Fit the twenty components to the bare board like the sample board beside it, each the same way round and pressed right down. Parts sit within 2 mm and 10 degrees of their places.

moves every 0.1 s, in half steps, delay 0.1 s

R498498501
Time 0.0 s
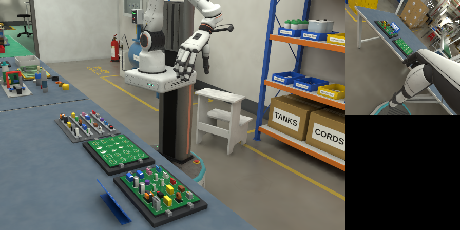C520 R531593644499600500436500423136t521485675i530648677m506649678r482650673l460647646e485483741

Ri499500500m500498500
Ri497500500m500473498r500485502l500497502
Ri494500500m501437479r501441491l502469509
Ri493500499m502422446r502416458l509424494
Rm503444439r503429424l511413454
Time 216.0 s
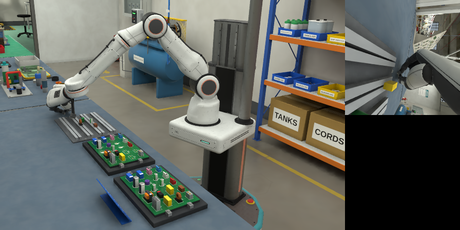C520 R375646655507562578400500509000t520562675i528594677m504560600r486557589l470556580e483537625

Rt503508497i498492498m502500495r500501496l501501497
Rm502500496r500501496l500501497
Ri499492498m502500496r500501496l500501497
Rm502501496r500501496l500501497
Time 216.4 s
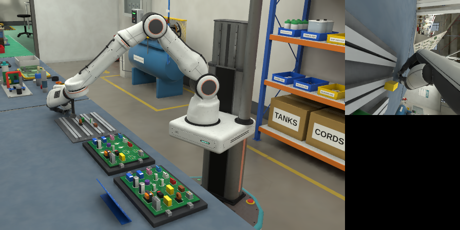C520 R375646655507562578400501509000t520562675i526594676m507560594r486558584l470558576e483537625

R503498501i499492498r500501496l500501497
R503494501m501502498
R503490501m500502498r499502498l500501498
R501484502t502503499i500496500m500502498
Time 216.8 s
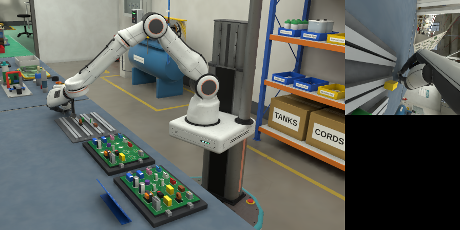C520 R375645655507562578400501509000t521562675i524594676m508563590r486559580l469559573e483537626

R501482502t500499500i498500500m501501499r499502499
R503484501i499499500
R503490501t499501500l501500501
Rm500500501
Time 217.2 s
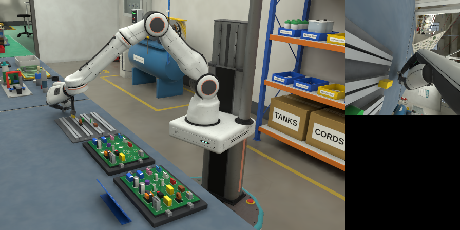C520 R375642655507562578400501509000t521561675i523594677m509564589r485561580l469559572e484536626

Rt501503499i499499500
Rt502504499i500498500
Rt501498502i499501502m499498516r501496514l501496512
Ri499500501
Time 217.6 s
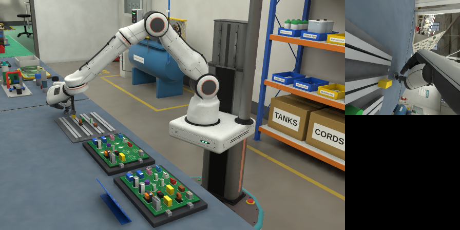C520 R375642655508562578400501509000t522563675i522593677m509562593r486560583l469558575e484536626

Ri499499501
Ri500495500m500501503
hold
Ri500494500
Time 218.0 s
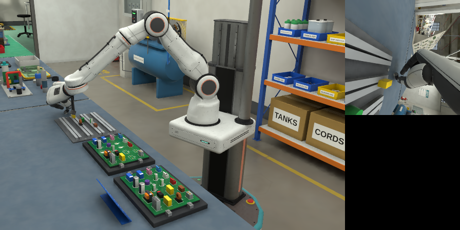C520 R375642655508562578400501509000t521560677i522591678m509562605r486557594l470555585e484536626

Ri500494500
Ri500494500
Ri500494500
Ri500495500
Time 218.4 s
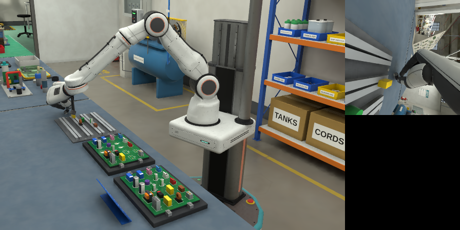C520 R375642655508562578400501509000t521560677i522584678m509562605r486557594l470555585e484536626

Rt500495501i500503501
Rt499475504i498522504
Rt500457505i496549502
Rt500436498i497556497
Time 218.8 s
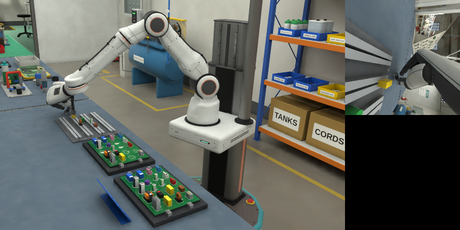C520 R375642655508562578400501509026t520537681i520605683m509562605r486557594l470555585e484536626

Rt501451495i500538495
Rt501470495i502519496
Rt500487497i502509498
hold
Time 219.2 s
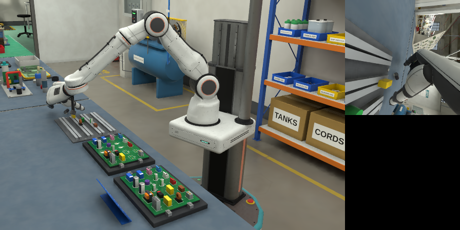C520 R375642655508562578400501509096t522487676i521646677m509562605r486557594l470555585e484536626

hold
hold
hold
R503496505497498502500t500509501i500487502
R503496510494496501500t500514501i500482502
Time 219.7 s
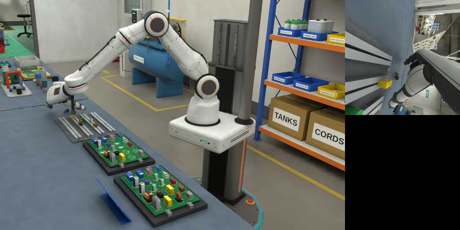C520 R375642655507562578400501509099t521485675i521648676m509562605r486557594l470555585e485535626

R503498521489496501500t500514501i500483501
R503500526485494502500i500487500
R502500524487494501500i500487500
R502500512t500502498i500487500
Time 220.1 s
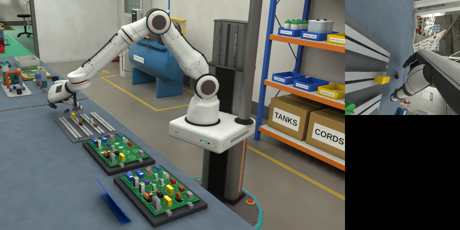C520 R375643659504569573400501505072t521501678i521626678m509562605r486557594l470555585e488532631

Rt500508500i500487496
Rt500513500i500488488
Rt500512500i502488481
Rt500511500i502489484
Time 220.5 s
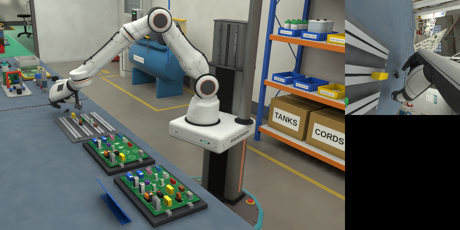C520 R375643660504570572400501504053t521510677i521607670m509562605r486557594l470555585e488532631

Rt500510497i502489491
Rt500511490i501489497
Rt501512481i501494499
Rt501510481i500495499
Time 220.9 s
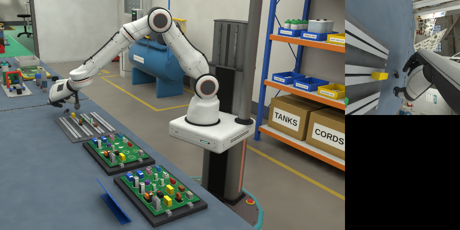C520 R375643660504570572400501504032t522525671i524594657m509562605r486557594l470555585e488532631

Rt501510488i500498500
Rt501510495
Rt501509499i500499500
hold
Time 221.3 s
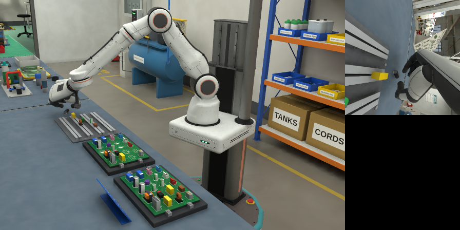C520 R375643660504570572400501504017t523538655i524592657m509562605r486557594l470555585e488532631

hold
Rt501501500
Rt500499499i500497499
Rt501507497i502489496m500500497r499500497l500501497
Rt500499500i500499500m500500501r499500500l501500500
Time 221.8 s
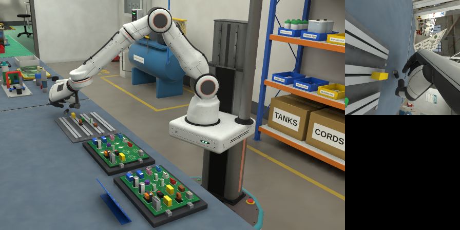C520 R375643660504570572400501504011t524543654i525588656m509562604r486557593l470556584e488532631

Rt500500501m500500501r500500501
hold
hold
Ri500501500
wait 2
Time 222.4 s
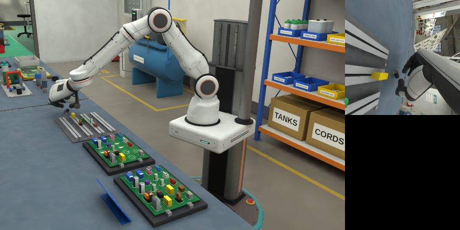C520 R375643660504570572400501504012t524542655i525591657m509562605r486557594l470555585e488532631

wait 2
R501506502
R499514503
R499516503
R501514502
R503514501
